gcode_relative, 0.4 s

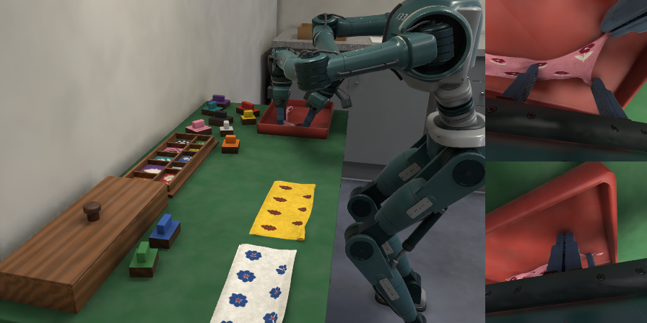R 368 91 22, 38 -7 -92, 18 98 0, 1. L 452 63 19, -2 0 -100, -8 100 0, 81. Base. Camera 217 1477 490, 23 -89 -40, -97 -25 0

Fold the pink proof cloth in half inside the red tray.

T1 G91 G1 X-9.3 Y5.0 Z0.2 A0.7 B3.8 C-4.5 S0.0
T2 G91 G1 X0.0 Y0.0 Z0.0 A0.0 B0.0 C0.0 S81.3
